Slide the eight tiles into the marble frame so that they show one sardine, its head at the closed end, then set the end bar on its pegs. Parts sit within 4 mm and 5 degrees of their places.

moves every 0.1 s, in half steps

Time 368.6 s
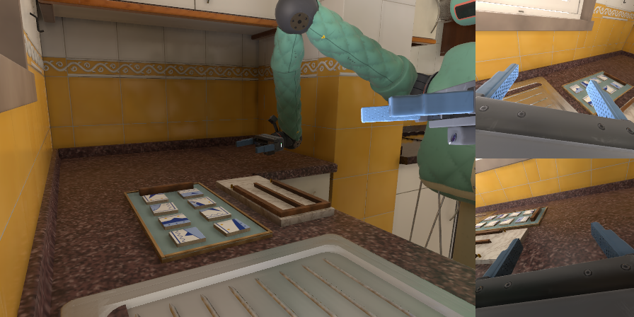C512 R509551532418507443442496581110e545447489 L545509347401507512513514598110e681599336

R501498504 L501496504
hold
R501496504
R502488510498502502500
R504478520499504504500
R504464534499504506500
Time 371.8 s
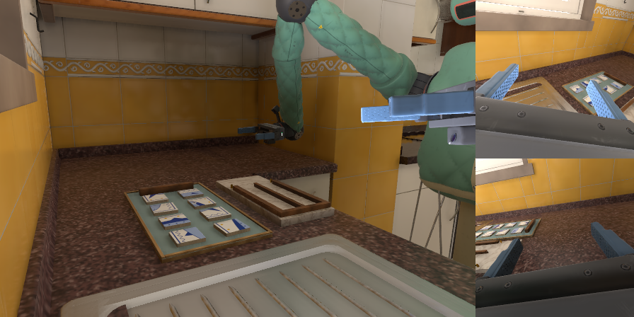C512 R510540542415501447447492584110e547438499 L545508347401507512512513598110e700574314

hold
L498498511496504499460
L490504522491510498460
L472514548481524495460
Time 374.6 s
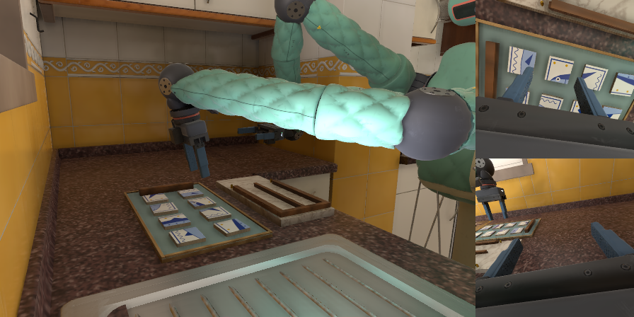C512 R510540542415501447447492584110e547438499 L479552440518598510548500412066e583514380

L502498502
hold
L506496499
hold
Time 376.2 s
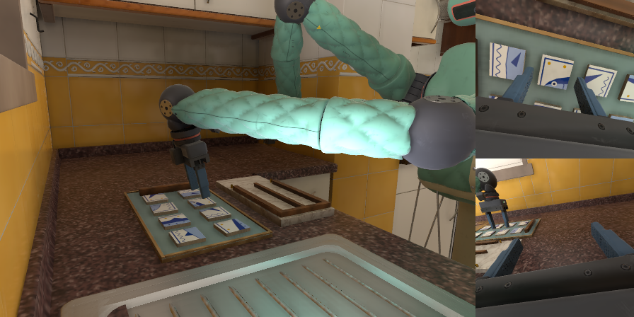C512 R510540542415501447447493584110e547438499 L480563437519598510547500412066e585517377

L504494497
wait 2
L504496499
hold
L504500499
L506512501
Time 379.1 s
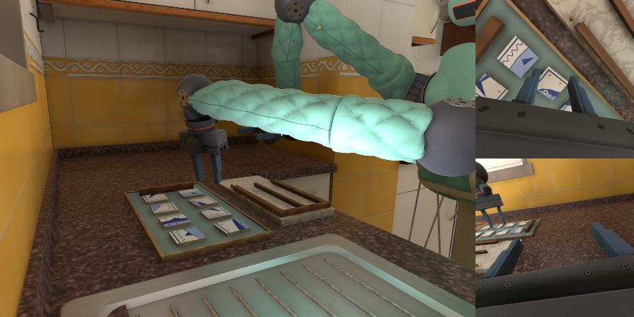C512 R510540542415501447447492584110e547438499 L485558444510598517587499451044e588518371

hold
L504498499500500500522
L504498497500504502500
L501502494500510502500
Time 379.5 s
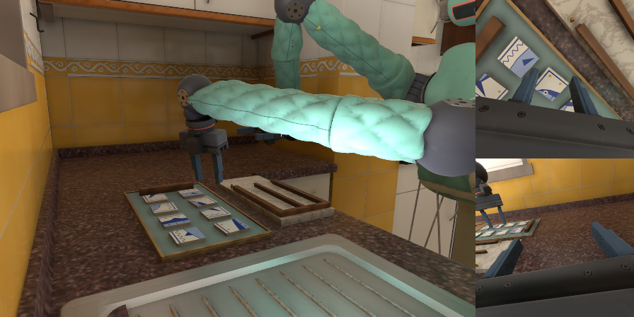C512 R510540542415501447447493584110e547438499 L485558445510598517587500450061e588518370

L497512486500524500500
L495522483502536500500
L492528479502546500500
L490528477500548500500
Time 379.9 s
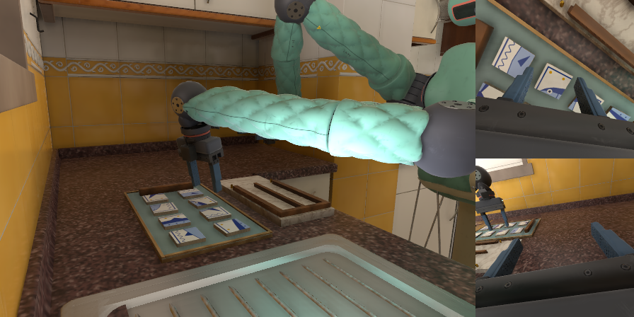C512 R510540542415501447447493584110e547438499 L483562441514598515572500431066e587519372

L492524481500542500500
L497518484500530500500
L502516491500518500500
L504516497
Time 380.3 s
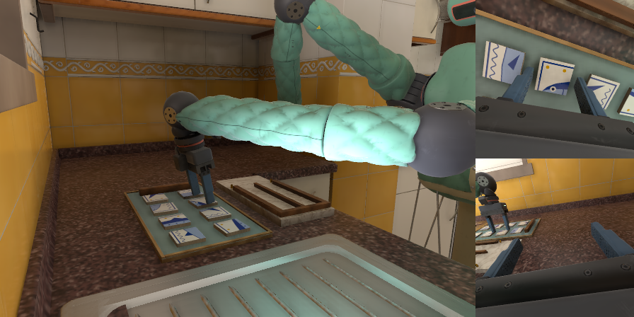C512 R510540542415501447447493584110e547438499 L482568438518598512554500416066e586519375

L504512501
L502506500500498500478
hold
hold
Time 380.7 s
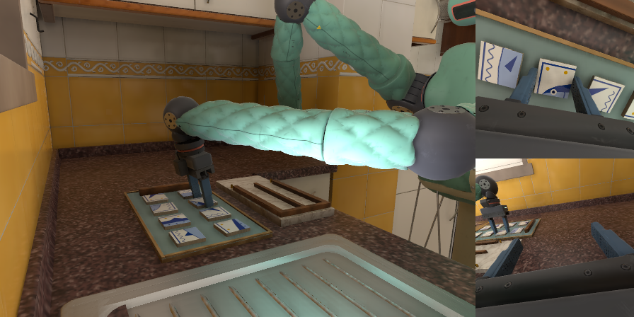C512 R510540542415501447447493584110e547438499 L482570438518598512554500416054e586521375

hold
L504496499
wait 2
L504480499
L504464499
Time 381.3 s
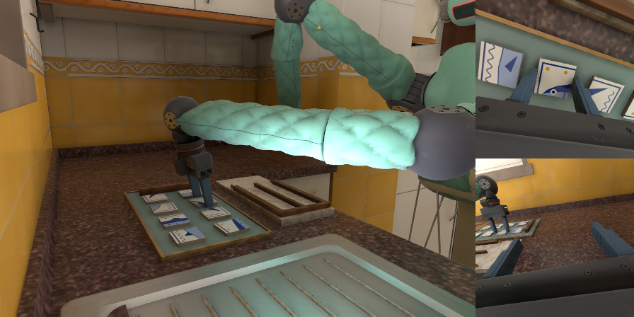C512 R510540542415501447447493584110e547438499 L482570438518598512554500416054e586520375

L505452503500494502500
L507450507500482500500
L511456516500460500500
L517466527500436500500
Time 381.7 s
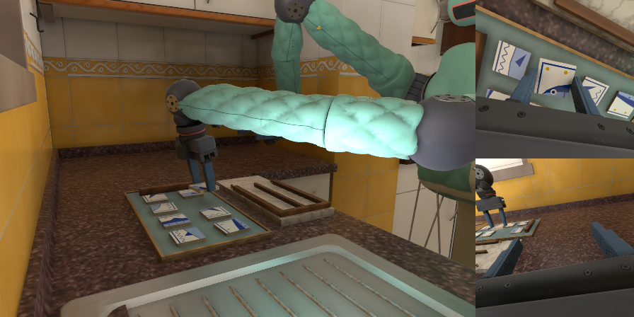C512 R510540542415501447447493584110e547438499 L483560440516598514566500425054e586516373

L521480535500418500500
L523490538500410500500
L523496538500408500500
L521496539502406500500e510526488
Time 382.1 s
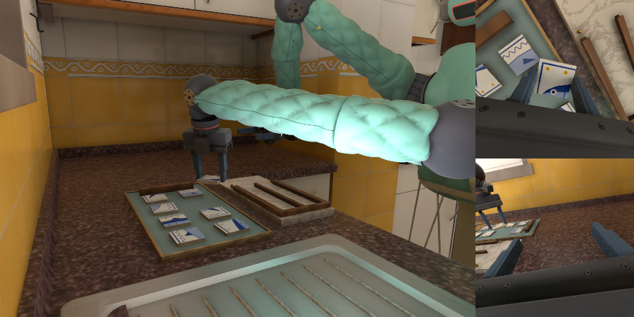C512 R510540542415501447447493584110e547438499 L487558448505598520598500478054e589519368

L521496539502408500500e509526492
L523498536500408500500e504518497
L523496536500408500500e500512502
L521496537500410500500e498510509
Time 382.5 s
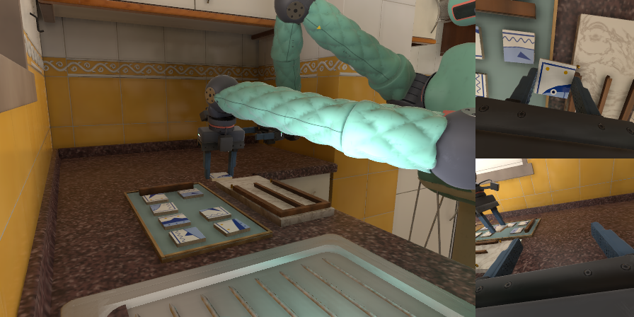C512 R510540542415501447447493584110e547438499 L491558456491598519590500544054e591521365

L521496537500410500500e493508516
L523496534500408500500e490506520
L523498534500408500500e487506527
L525498534500406500500e484506534
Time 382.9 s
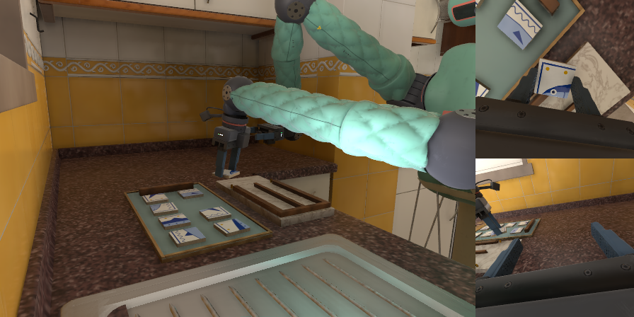C512 R510540542415501447447493584110e547438499 L494558464481598509544500590054e590522367

L525502536500404500500e481512542
L525508536500404500500
L525514534500412500500
L522520531500422500500
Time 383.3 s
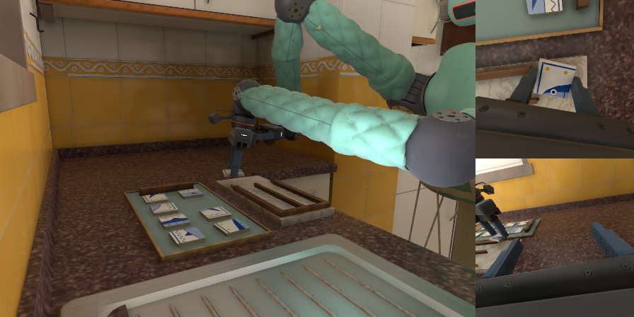C512 R510540542415501447447493584110e547438499 L499560471480598496478500598054e587524375

L516518519500446500500
L510512510500470500500
L506504501500488500500
hold
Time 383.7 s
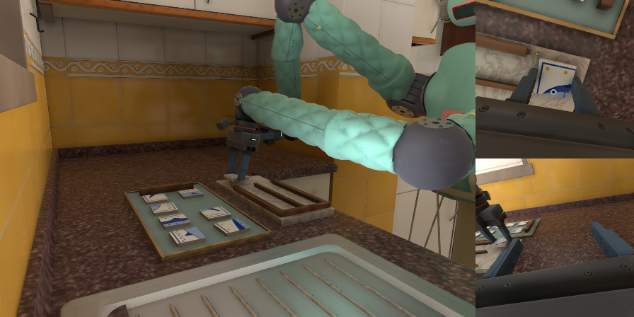C512 R510540542415501447447493584110e547438498 L501563474482598490452500588054e585526379

hold
hold
L506510497
L509522494
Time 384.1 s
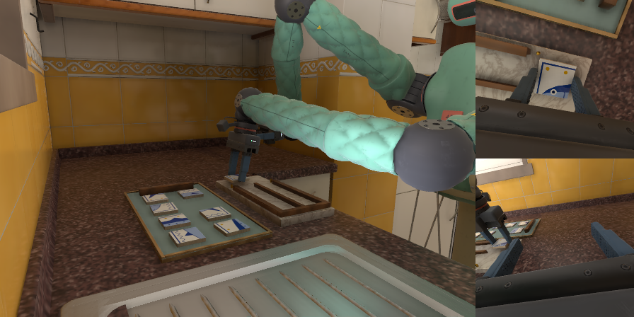C512 R510540542415501447447493584110e547438498 L501565474482598490453500588054e585527379

L509520492
L507510495500500500510
L504502497500500500506
hold
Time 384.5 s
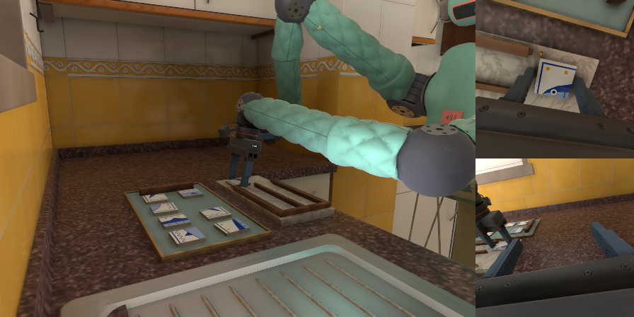C512 R510540542415501447447492584110e547438498 L502568473482598490453500588064e586529378

hold
L504498497
L508496486
L515494473
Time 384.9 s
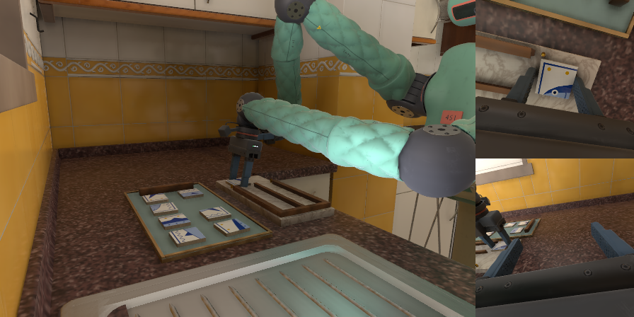C512 R510540542415501447447493584110e547438498 L503568472482598490453500588060e587529377

L523494459
L528494452
L523496459
L516496477
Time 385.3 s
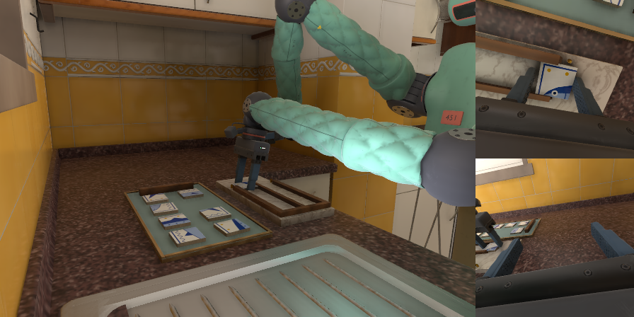C512 R510540542415501447447492584110e547438498 L507567463482598490453500588060e591529368

L509496492
hold
hold
hold
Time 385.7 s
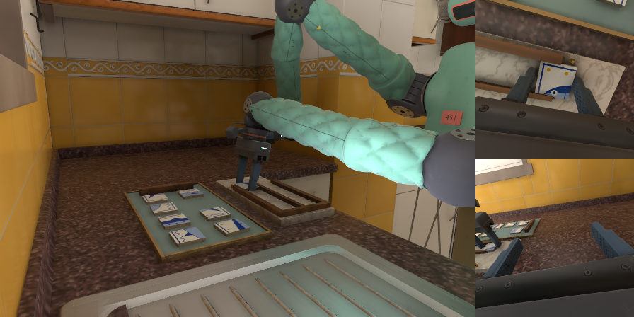C512 R510540543415501447447493584110e547438499 L508567463482598490453500588060e591529367

L502482500
L500468502
L498460498500504502500
L494464487499510504506
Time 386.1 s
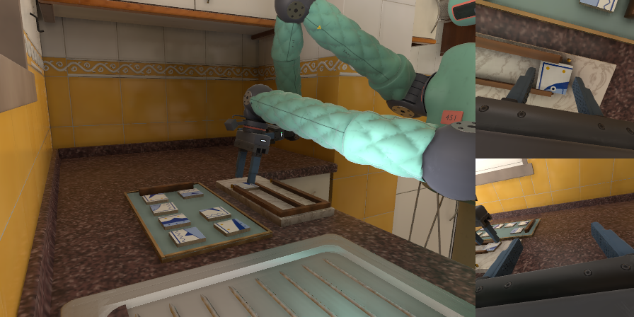C512 R510540542415501447447493584110e547438498 L507561463481598490455500589060e591526367

L481470465496526511500
L467474443495542515500
L456482425495556519500
L447490414496564523500
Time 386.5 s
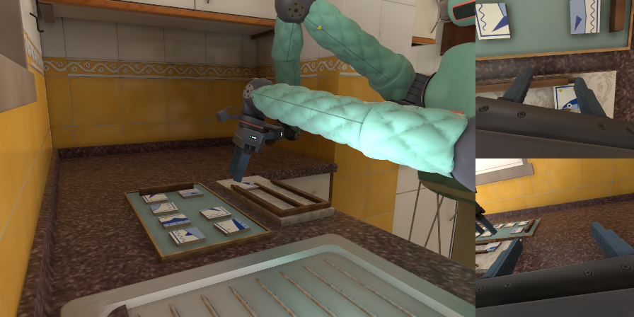C512 R510540542415501447447492584110e547438498 L499557450468594495486500599066e595522358

L445494411499568527500
L445494411503568528500
L448494418507566525500
L450496418508564523500
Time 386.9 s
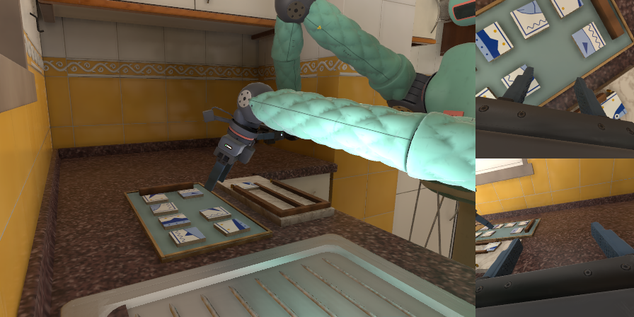C512 R510540542415501447447492584110e547438499 L489557434455588514528499596066e607525343

L451496420510562523500
L456500425512558520500
L461504430513556518500
L461508434513554518500
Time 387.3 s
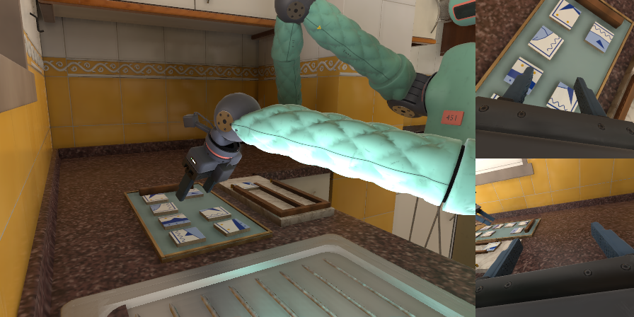C512 R510540542415501447447492584110e547438499 L478558418455579541566499575066e614532337

L466512437513550516500
L469516443514546512500
L481514461510532508500
L490512481505516505500
